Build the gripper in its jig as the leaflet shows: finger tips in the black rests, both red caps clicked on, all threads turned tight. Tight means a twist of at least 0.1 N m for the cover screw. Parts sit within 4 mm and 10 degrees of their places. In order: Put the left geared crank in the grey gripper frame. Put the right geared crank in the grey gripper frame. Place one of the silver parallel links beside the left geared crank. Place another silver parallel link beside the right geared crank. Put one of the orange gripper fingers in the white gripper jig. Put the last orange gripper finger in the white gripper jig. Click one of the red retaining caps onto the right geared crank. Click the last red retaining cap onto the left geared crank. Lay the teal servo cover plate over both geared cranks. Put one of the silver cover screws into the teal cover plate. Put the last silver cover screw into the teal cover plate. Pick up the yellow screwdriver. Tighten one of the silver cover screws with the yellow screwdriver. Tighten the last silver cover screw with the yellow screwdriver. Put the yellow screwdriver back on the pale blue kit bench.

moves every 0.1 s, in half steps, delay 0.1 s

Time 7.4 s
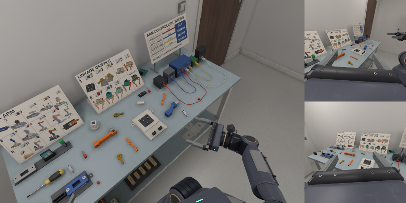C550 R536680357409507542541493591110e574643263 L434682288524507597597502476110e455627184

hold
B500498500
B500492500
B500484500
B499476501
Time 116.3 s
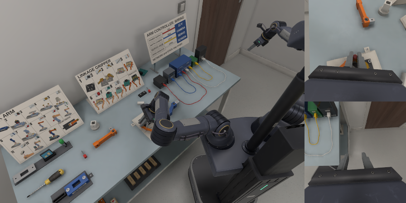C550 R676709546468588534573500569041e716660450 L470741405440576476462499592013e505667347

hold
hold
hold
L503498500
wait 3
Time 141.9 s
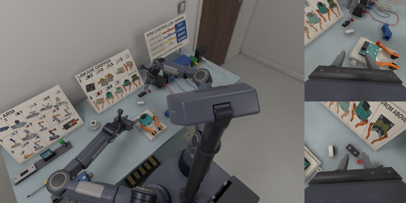C550 R476737484453588501503500600041e562674432 L455736413531559575592500462062e398691303

L408500441492438500500e493500443
L408500438494438500500
L407500437494436500500
L410500437493436498500
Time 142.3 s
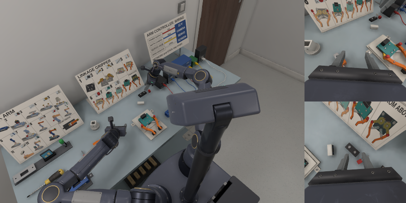C550 R476739485453588501502500600041e562675432 L437737401497563578600499504062e397689290

L410500434492436497500e502488473
L407502431492436497500e503488477
L407502428492434497500e503486483
L410502428492434494500e505484487
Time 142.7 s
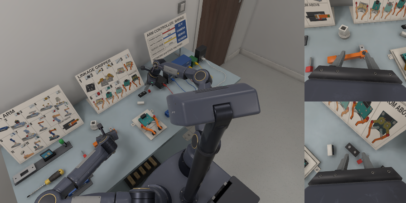C550 R476739485453588501502500600041e562675432 L418737388465567566588499547062e398686283

L410502425493432493500e503486486
L411502424493434493500e505488490
L410502423493434493500e504490493
L413502423493434493500e502494490
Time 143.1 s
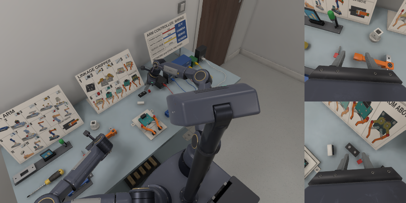C550 R476739485453588501502500600041e562675432 L399738373443572541557499582062e399683279

L412500421496432493500e502498493
L416500423497432491500e500500492
L416502420497432491500e500502494
L417502419500430492500e500502494
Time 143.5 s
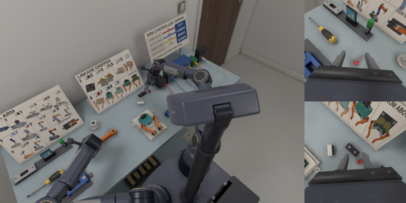C550 R476739485453588501502500600041e562675432 L380738357435576509513499599062e399682277

L420500421500432492500e499506499
L421502423500432492500e497510500
L428506430502438493500e496516504
L438508438503446494500e494520506
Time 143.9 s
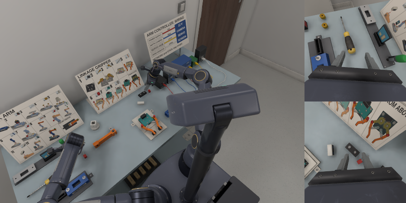C550 R476739485453588501502500600041e562675432 L363738341444580478463500593062e399683276

L450512451503458497500
L467518468501474499500
L482512481500486500500
hold
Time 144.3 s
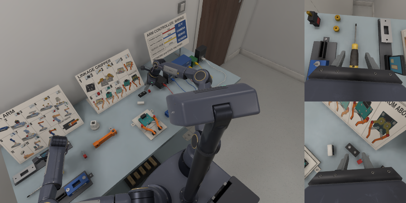C550 R476739484453588501502500600041e562675432 L352741330456582464436500577062e398687276

R501498499 L501498499
hold
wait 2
R500498497
hold
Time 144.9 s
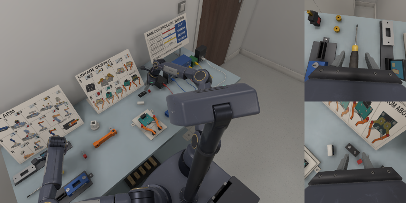C550 R476739485453588501502500600041e562675432 L351742330457582463435500576062e398687276

hold
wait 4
R493514498500500500484
R486532497
R480542497
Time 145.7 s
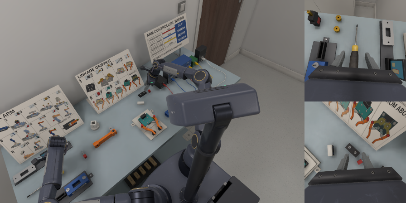C550 R476739484453588501502500600041e561676432 L351742330457582463435500576062e398687276

R482542498501502501500
R483534500
R489524497
R493512498
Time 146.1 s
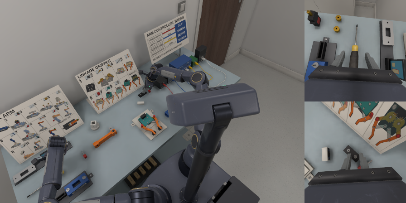C550 R471748484453588501503500600025e559681434 L351742330457582463435500576062e398687276

hold
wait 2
R503498497500500500475
hold
R501498499
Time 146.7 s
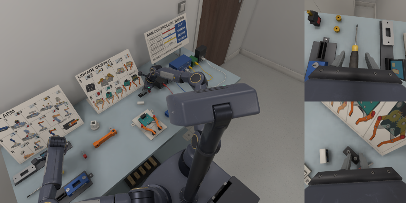C550 R470750484453588502503500600025e558682434 L351742330457582463435500576062e398687276

hold
hold
hold
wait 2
R501492499
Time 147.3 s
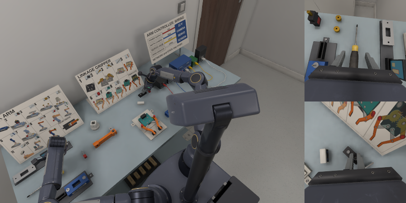C550 R470750484453588502503500600010e558682434 L351742330457582463435500576062e398687276

R501486499
R501480499
R503474497500498500500
R502456487500492500500
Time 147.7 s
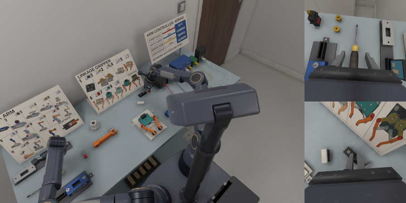C550 R470748484453588502503500600010e558681434 L351742330457582463435500576062e398687276

R501442472500486500500
R499444438500476500500
R498458408500468500500
R497476390500462500500
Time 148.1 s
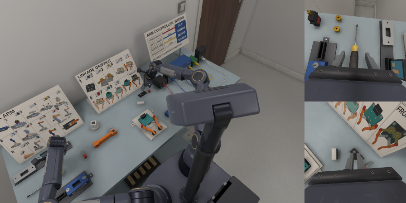C550 R470738478453588497493500600010e560675432 L351742330457582463435500576062e398687276

R499488385500460500500
R499496383500460500500e514478489
R499498385497462500500
R499500383497462500500
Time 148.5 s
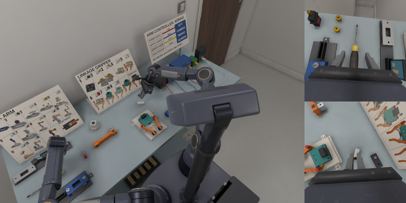C550 R469735455456588485466499594010e565669429 L351742330457582463435500576062e398687276

R499502385500462500500
R500502395500464500500
R501504408500468500500
R500510431497480500500
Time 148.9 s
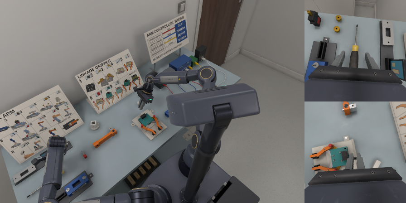C550 R469735431461588474443499582010e566667428 L351742330457582463435500576062e398687276

R500514453497490500500
R501512475
R502504490
hold
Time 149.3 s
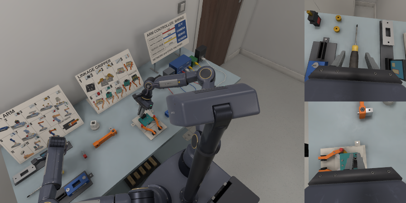C550 R469738421465588469435500576010e565667428 L351742330457582463435500576062e398687276

hold
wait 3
R492498494501502501500
R485502490
R486510491
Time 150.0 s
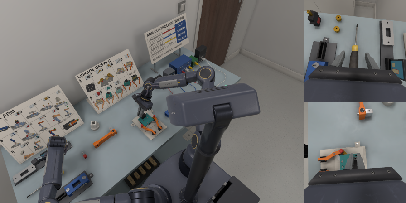C550 R467738420464588469435500576010e565667428 L351742330457582463435500576062e398687276

R493518496
R497524497
R500528497
R501518499
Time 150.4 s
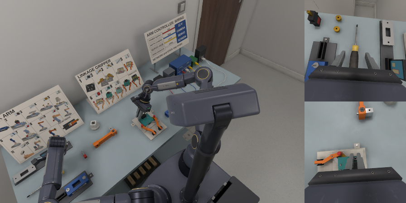C550 R465742419464588470435500576010e562669429 L351742330457582463435500576062e398687276

R503506500
hold
hold
R503500497
R503504497
